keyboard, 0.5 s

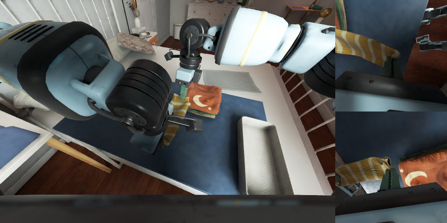R 62 314 327, -7 98 -16, 41 17 89, 3. L -24 312 146, 5 99 15, -40 16 -90, 4. Base. Head 0 52. Camera 1232, 0 78 62, 100 0 0

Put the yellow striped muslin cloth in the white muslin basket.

R> z2 L> z2 B -2 -9 -1.3
